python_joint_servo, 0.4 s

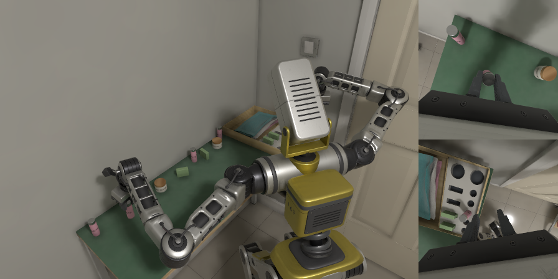R joints 129 58 -106 108 -75 97 -105, 420 -279 182, 16 -8 -98, -46 -89 0, 40. L joints 96 130 -74 115 87 -92 24, 182 598 114, 26 22 -94, 65 -76 0, 25. Torso joints 229. Base. Camera -637 465 886, 81 -18 -56, -26 -96 -6
right.servo_j([2.250, 1.014, -1.855, 1.883, -1.316, 1.701, -1.836])
right.gripper.move(0.040)
left.servo_j([1.675, 2.274, -1.297, 2.003, 1.513, -1.602, 0.411])
left.gripper.move(0.025)
torso.move(0.229)
base.move(0.000, 0.000, 0.000)

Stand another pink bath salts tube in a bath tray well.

right.servo_j([2.244, 1.018, -1.859, 1.891, -1.322, 1.693, -1.832])
left.servo_j([1.698, 2.203, -1.227, 2.233, 1.601, -1.672, 0.537])
left.gripper.move(0.019)
torso.move(0.234)
